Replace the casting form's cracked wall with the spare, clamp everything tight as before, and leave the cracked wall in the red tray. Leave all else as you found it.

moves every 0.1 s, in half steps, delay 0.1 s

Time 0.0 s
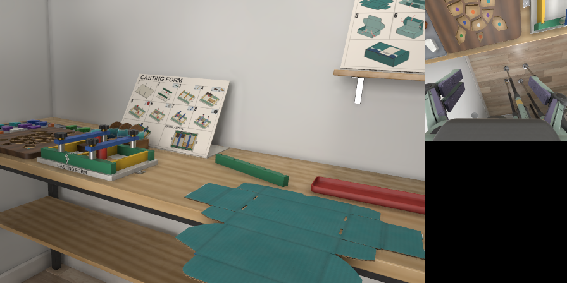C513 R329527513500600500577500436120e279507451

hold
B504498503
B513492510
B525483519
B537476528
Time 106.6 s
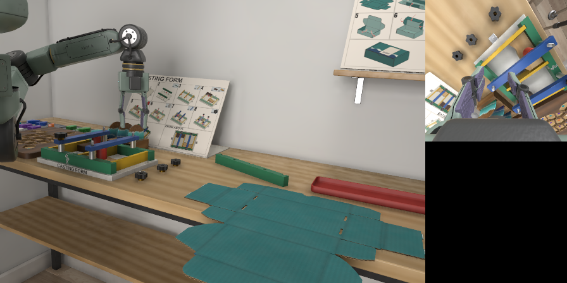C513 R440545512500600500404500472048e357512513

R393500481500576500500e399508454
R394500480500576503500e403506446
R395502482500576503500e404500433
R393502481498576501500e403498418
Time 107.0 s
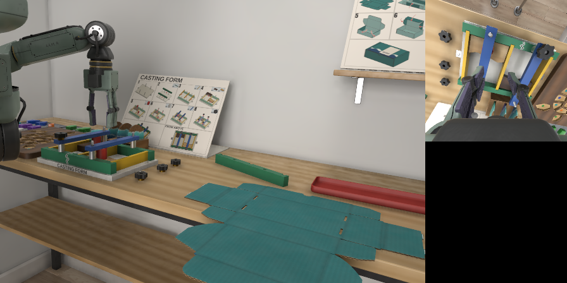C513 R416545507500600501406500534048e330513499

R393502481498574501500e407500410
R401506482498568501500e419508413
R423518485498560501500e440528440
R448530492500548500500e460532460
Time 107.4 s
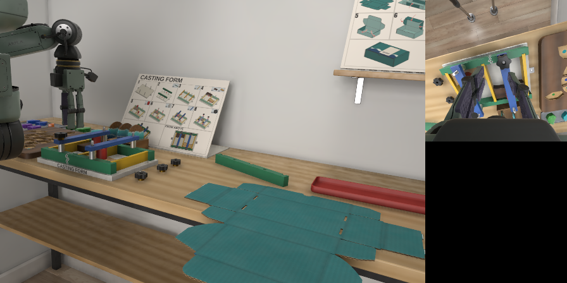C513 R395547503500600500434500575048e313516482

R476538498501530502500e477514473
R492540499500518503500e486508485
R499526498498508501500
R501510502
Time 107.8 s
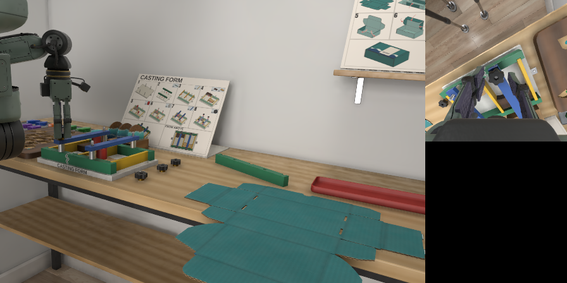C513 R392554502500600500446500584048e310518478

R500500500500500500500
R500500500
R500500500500500500460
R500500500500500500460
R500500500500500500460
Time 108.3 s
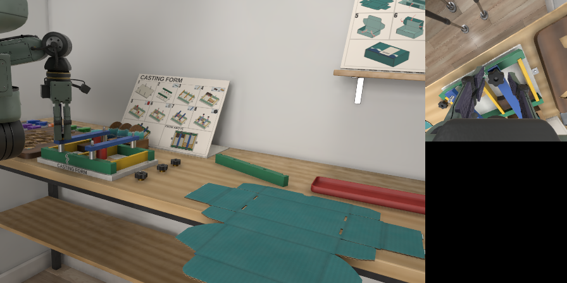C513 R392554503500600500446500584046e309519478

R500500500500500500460
R500500500500500500465
hold
hold
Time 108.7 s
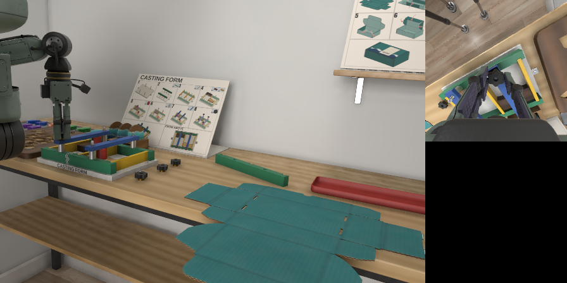C513 R392554503500600500447500585032e309519478

hold
R502500499500498500500
R500500500500488500500
R500500500500470500500e500480487
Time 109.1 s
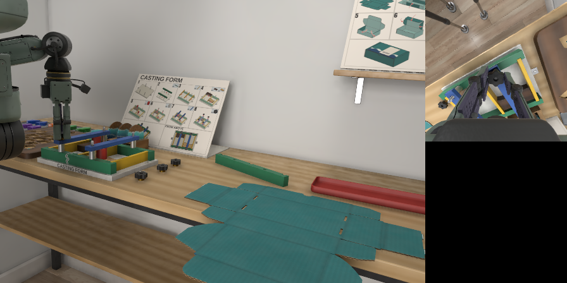C513 R392554503500600500446500584031e309519478

R500500500500434500500e496458468
R500500500500402500500e499436453
R500500500500384500500e502440456
R500500500500384500500e503468478
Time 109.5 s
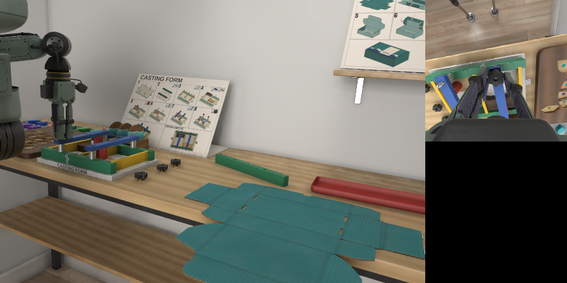C513 R392554503500600500410500545031e309508470

R500500500500382500500e502490493
R500500500500380500500e502500499
R501500502500382500500e501502502
R501498502500382500500e501504504
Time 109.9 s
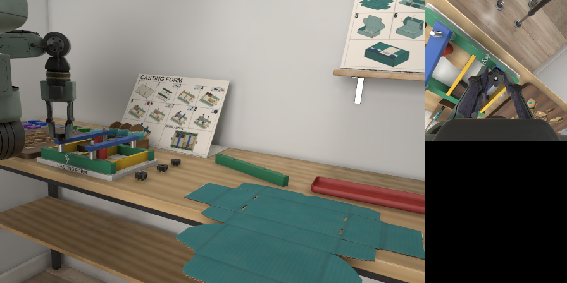C513 R392554502500600500408500460031e309507469

R501498502500382500500e499504506
R501498502500382500500e500502503
R498498501500382500500e501500502
R498498501500380500500e500500500
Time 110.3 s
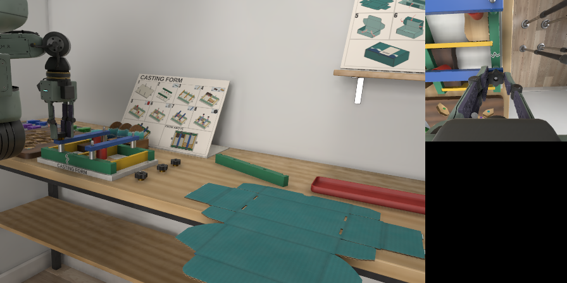C513 R392554502500600500459500409031e309508470

R498498501500380500500e502498499
R498498501500378500500e502500499
R498498501500382500500e500502500
R498498501500382500500e500504503
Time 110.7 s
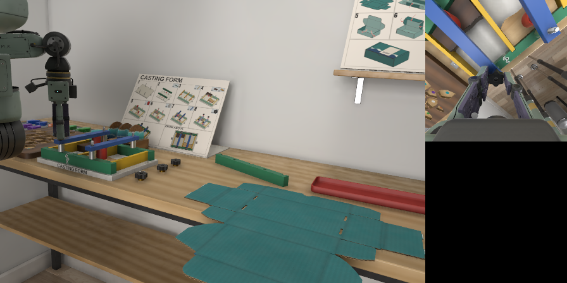C513 R392554502500600500544500410031e309507469

R498498501500380500500e500496497
R498496501500384500500e501492494
R498496501499380498500e501492494
R498496501499380498500e500496497
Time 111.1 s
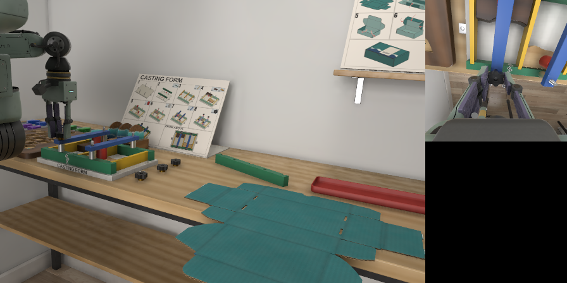C513 R392554503500600500599500486031e310506469

R499496498500382500500e500500500
R499496498500382500500e500506503
R499496498500380500500e500504503
R499496498500382500500e498502501
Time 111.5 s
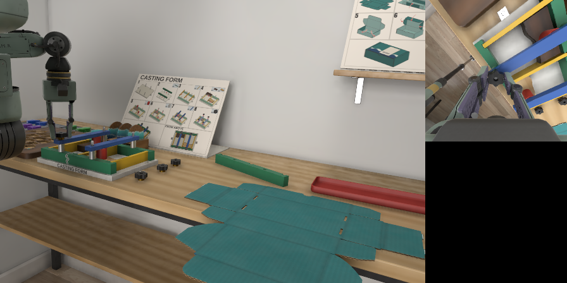C513 R392554503500600500575500566031e310507469

R500496500500382500500e500494497
R500496500500388500500e500504503
R500496500500428500500e498510507
hold
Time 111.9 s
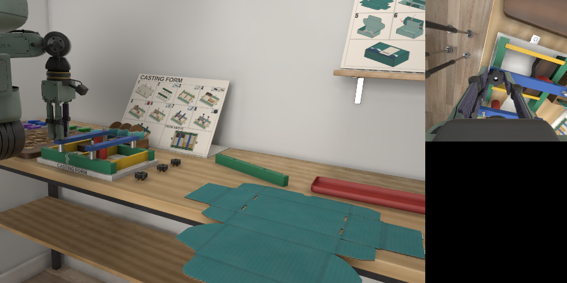C513 R392554503500600500511500599031e310507469

hold
hold
R500496500500506500511
R500496500500518500500
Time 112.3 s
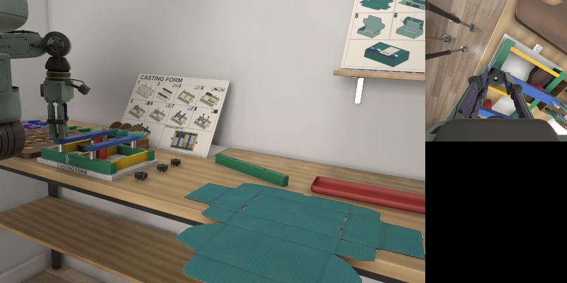C513 R392554503500600500500500600031e309508470

R500496500500556500500
R499496498500596500500e497536525
R500502500500618500500e498526517
R500502500500620500500e500510507
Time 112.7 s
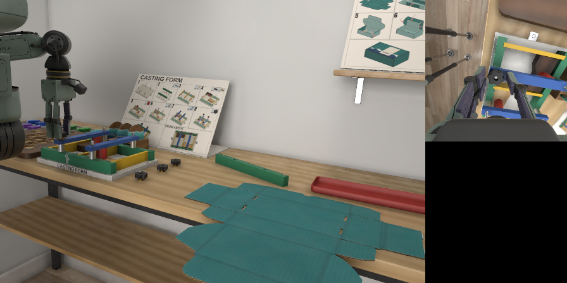C513 R392553503500600500547500588042e309514474

R502500499500620500500e498512507
R500500500500618500500e500510507
R500500500500620500500e501502502
R500500500500620500500e500496497
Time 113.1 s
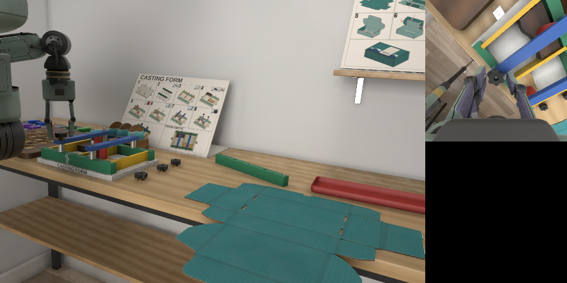C513 R392553503500600500598500519042e309516476

R500502500500618500500e500496497
R500502500500622500500e500500500
R500500500500620500500e501500502
R500500500500620500500e501500502
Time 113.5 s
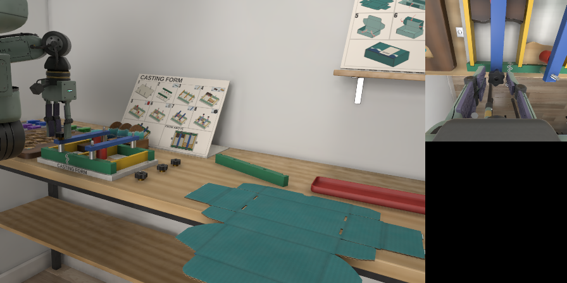C513 R392554503500600500584500446042e309515475

R500500500500620500500e500498500
R500500500500620500500e498496497
R500500500500620500500e499492496
R500500500502620499500e499496496
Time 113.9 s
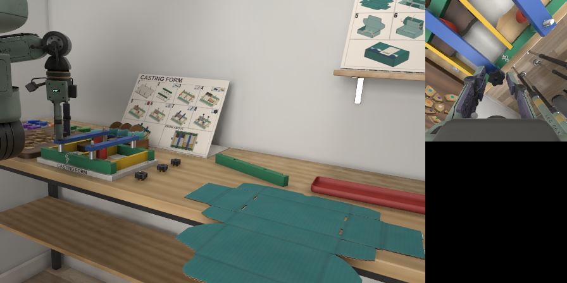C513 R392554503500600500512500401042e309515475

R500500500502622499500e499510506
R500500500500622500500e502510509
R500502500500622500500e502502503
R500502500500622500500e500496497
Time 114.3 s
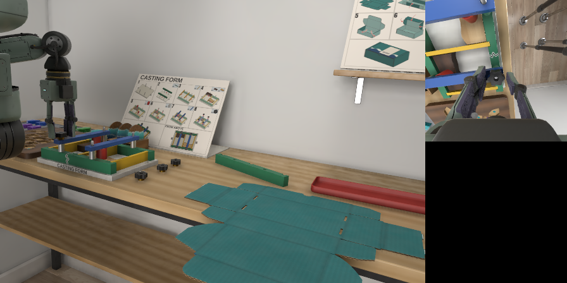C513 R392554503500600500424500436042e309516476

R500500500500618500500e499494496
R500500500500620500500e500494497
R500500500500620500500e499498498
R500500500502610499500e500506503
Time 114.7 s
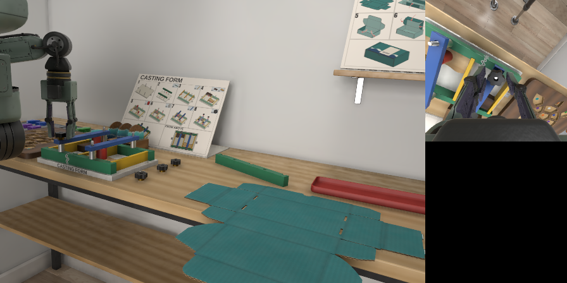C513 R392554503500600500400500507042e309515476

R500500500502574499500
R500500500500526500500
hold
hold
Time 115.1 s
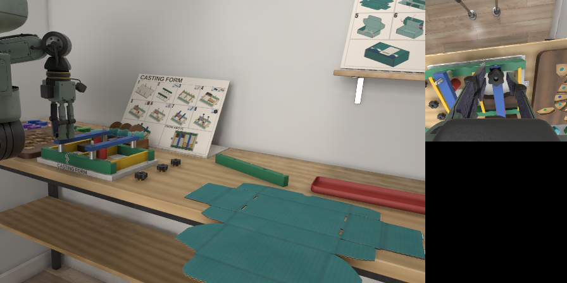C513 R392554503500600500418500557042e309517477

R500500500500494500460
R500500500500482500460e499484488
R500500500500442500460e499458468
R499498498500404500462
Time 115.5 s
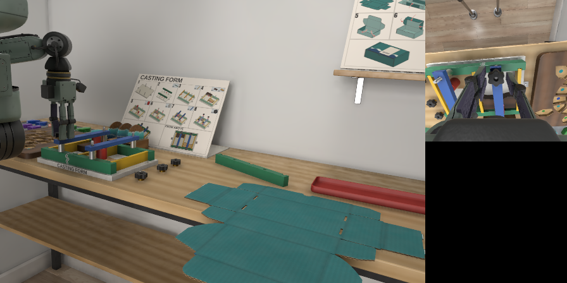C513 R392554503500600500414500552038e309516476

R500498500500384500500e502456466
R500498500500382500500e502482486
R500498500500378500500e500496497
R500498500500378500500e500502503
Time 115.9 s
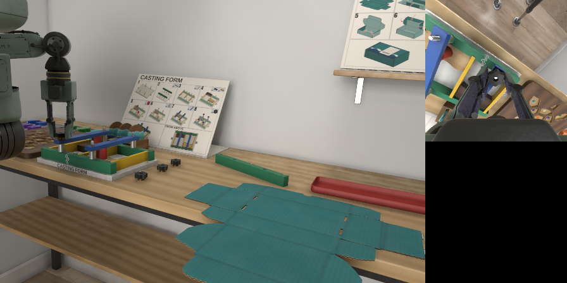C513 R392554503500600500403500478031e309507470

R500498500500380500500e501500502
R500498500500378500500e502496499
R500496500500378500500e500496497
R500496500500378500500e502496499
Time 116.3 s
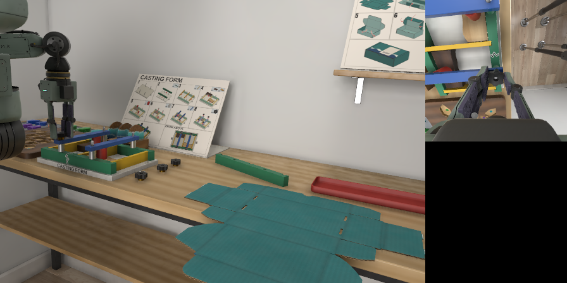C513 R392554503500600500455500411031e309507469

R501496502500378500500e502496499
R501496502500378500500e501500502
R501496502500378500500e500502503
R501496502500378500500e500502503
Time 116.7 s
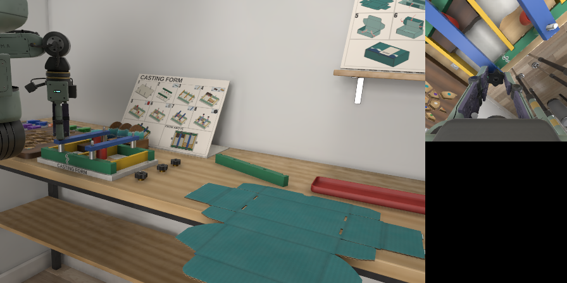C513 R392554502500600500551500414031e309507469

R501496502500380500500e500498500
R500496503500378500500e500496497
R498496501500380500500e500494497
R498496501500380500500e500504503
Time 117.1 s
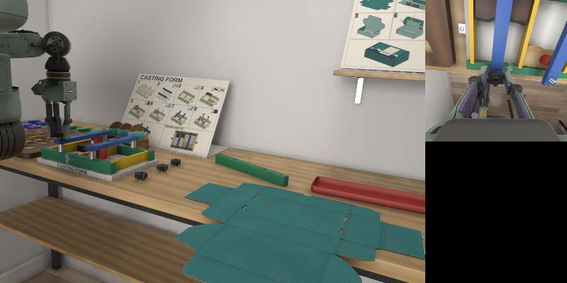C513 R392554502500600500596500474031e310507469

R498494501500378500500e499506506
R498494501500378500500e500504503
R498494501500378500500e500498500
R498494501500378500500e500500500
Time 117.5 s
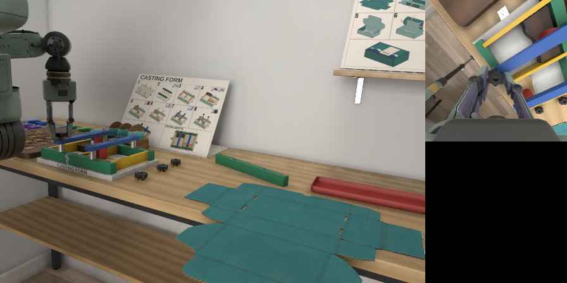C513 R392554503500600500582500558031e310507470

R498494501500378500500e500496497
R498494501500386500500e499498498
R497494500500430500500e500500500
R497494500500472500500
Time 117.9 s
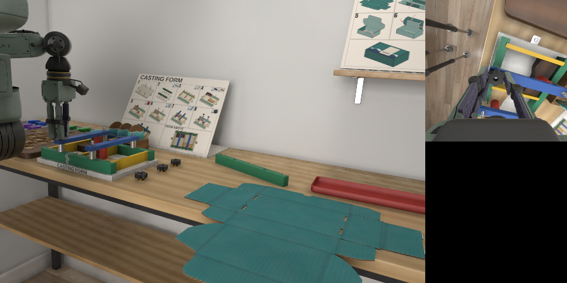C513 R392554503500600500502500600031e310507470

hold
hold
R499494498500508500511
R499494498500520500500
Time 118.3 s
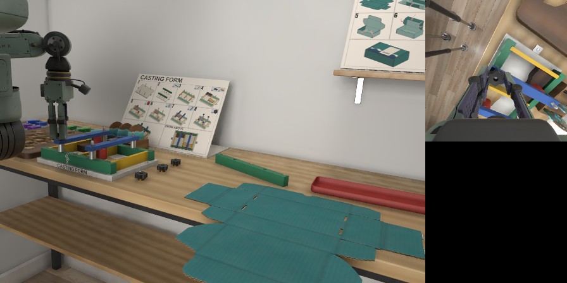C513 R392554503500600500497500600031e310507470

R499494498500560500500
R499496498500598500500e499542531
R500502503500616500500e499536526
R500502500500620500500e501520514
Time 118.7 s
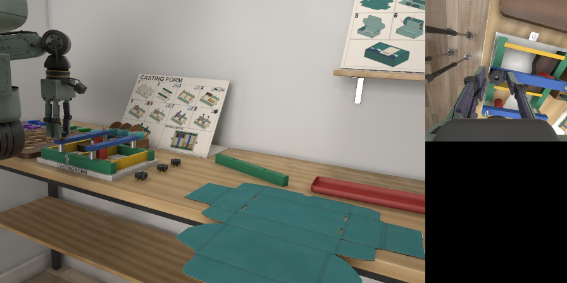C513 R392553502500600500537500593042e309513474

R502500499500622500500e499508506
R500500500500624500500e502496499
R500500500500622500500e500494497
R500502500500620500500e500496497
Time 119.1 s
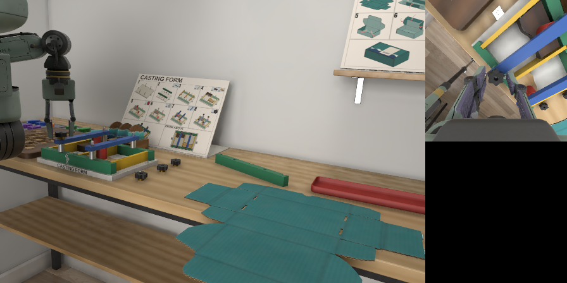C513 R392553503500600500598500519042e309515476

R500502500500622500500e500500500
R500500500500624500500e501502502
R500500500500622500500e502500503
R500500500500624500500e500498500
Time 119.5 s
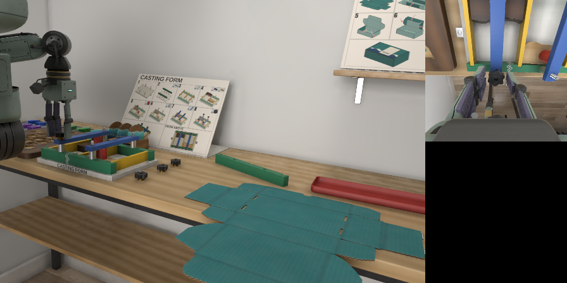C513 R392553503500600500577500436042e309516476

R500500500502622499500e499500498
R500500500502622499500e500498497
R500500500500624500500e500494497
R500500500500624500500e502496499
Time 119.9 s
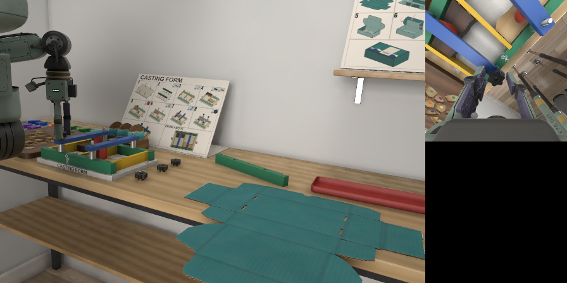C513 R392553503500600500498500400042e309515476

R500500500500622500500e500498500
R500500500500622500500e500502503
R500500500500620500500e500504503
R500500500502622499500e500504500
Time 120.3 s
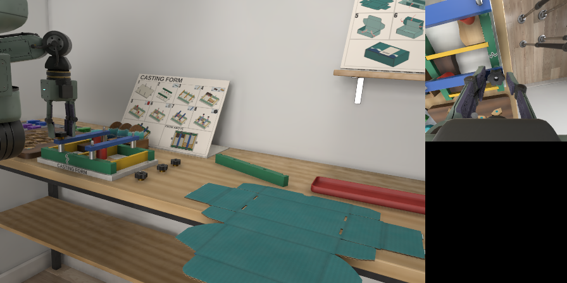C513 R392553503500600499428500431042e309515476

R500500500502624499500e499500498
R500500500500622500500e498496497
R500502500500624500500e500496497
R500502500500614500500e500510507
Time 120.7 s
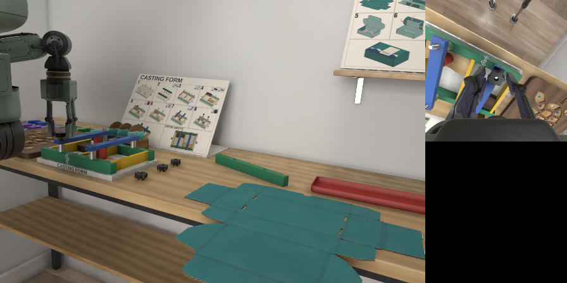C513 R392553503500600500401500512042e309515476

R500500500500574500500
R498500501500528500500
hold
hold
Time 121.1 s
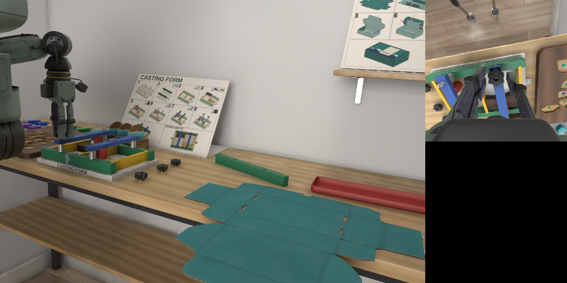C513 R392554503500600500422500562042e309518478

R502500499500494500460
R502500499500482500460
R500500500500442500460e498460471
R500498500500402500462e500434450
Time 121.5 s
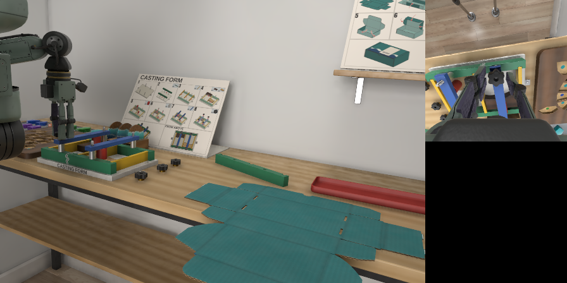C513 R392554503500600500418500557038e309517477

R499498498500384500500e503448460
R499498498500376500500e501478482
R499498498500378500500e501492494
R502498499500378500500e500494497
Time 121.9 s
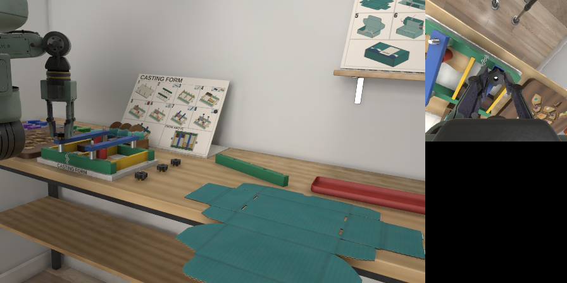C513 R392554503500600500404500472031e309507470

R502498499500378500500e500496497
R502498499500380500500e500496497
R502496499500378500500e502498499
R502496499500378500500e500502503
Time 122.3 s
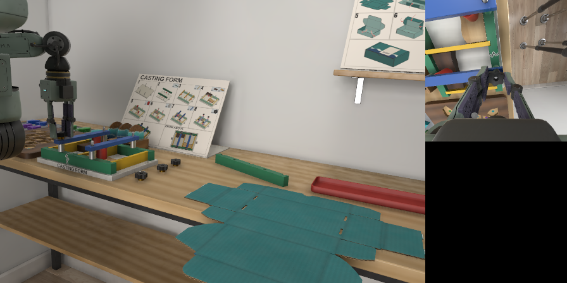C513 R392554503500600500452500413031e309507469

R501496502499378498500e499506506
R501496502499380498500e499506506
R501496502500376500500e501504504
R501496502500376500500e501502502
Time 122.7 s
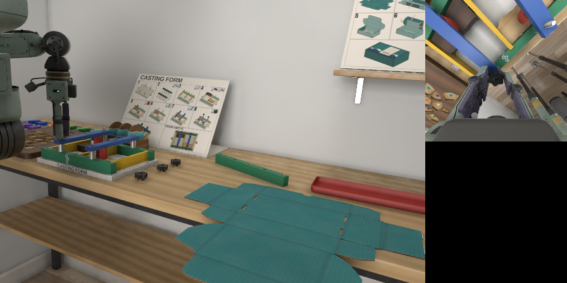C513 R392554502500600500548500412031e309508470

R501496502500380500500e500498500
R501496502500378500500e500494497
R500496503500378500500e500494497
R500496503500378500500e500494497
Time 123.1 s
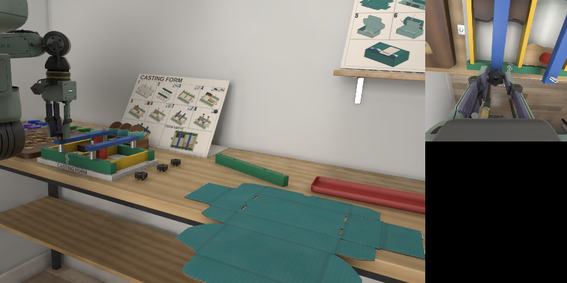C513 R392554502500600500596500471031e309507470

R500494503500376500500e500496497
R500494503500378500500e498502501
R498494501500380500500e499506506
R498494501500376500500e499506506
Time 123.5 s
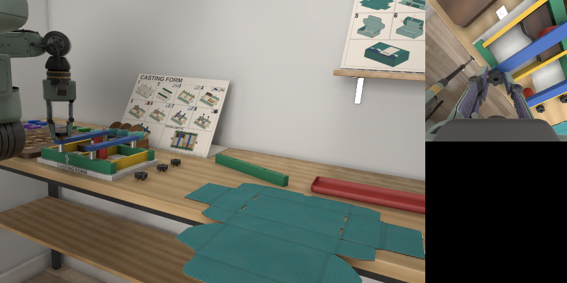C513 R392553502500600500577500564031e310507470

R498494501500374500500e500496497
R498494501500386500500e500496497
R497494500500428500500e500500500
hold
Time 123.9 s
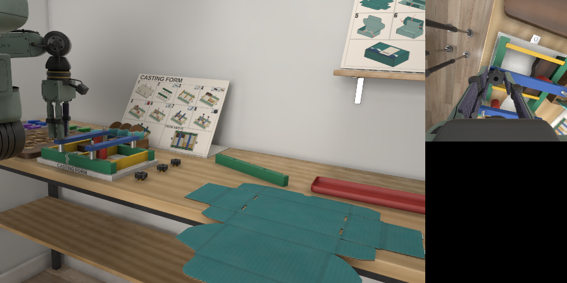C513 R393553503500600500503500600031e310507470

R497494500500496500500
hold
R497494500500502500511
R497494500500506500500
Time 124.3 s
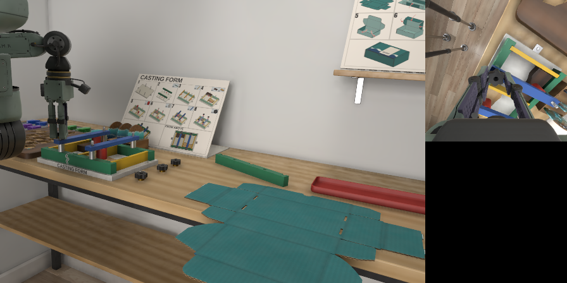C513 R392553503500600500497500600031e310507470

R497494500500518500500
R499494498500556500500
R500500500500592500500e500540530
R501502502500610500500e501536527
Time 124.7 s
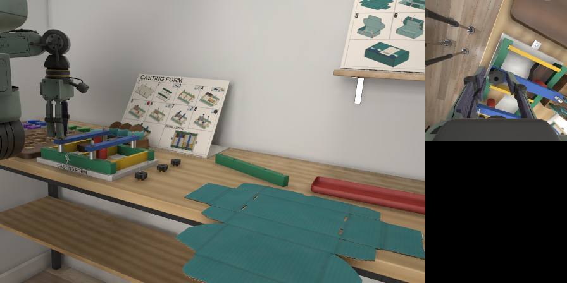C513 R392552502500600500525500597042e309513474

R500502500500614500500e500518513
R500502500500614500500e501500502
R500500500501614502500e500494497
R500500500500612500500e501504504
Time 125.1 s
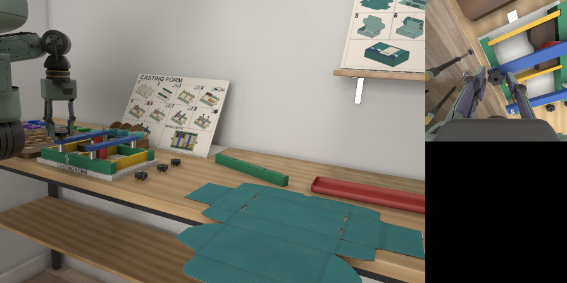C513 R392553503500600500588500547042e309515475

R500500500500612500500e500500500
R500500500500612500500e499498498
R500500500500612500500e502496499
R500500500500612500500e500500500
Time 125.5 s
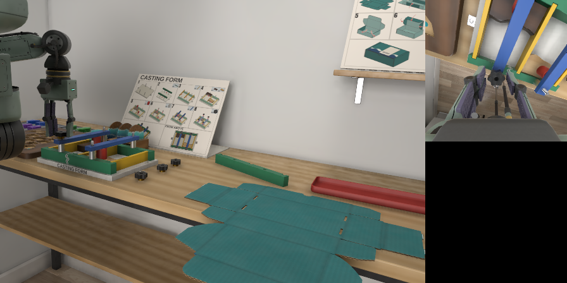C513 R392553503500600500594500467042e309515475

R500500500500614500500e499494496
R500500500500612500500e500500500
R500500500500614500500e501504504
R500502500500614500500e500504503
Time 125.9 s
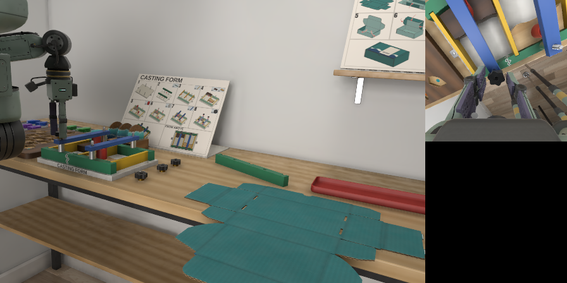C513 R392553503500600500539500408042e309515476

R500500500500614500500e499494496
R500500500500614500500e500494497
R500500500500614500500e500502503
R500502500502614499500e499510506
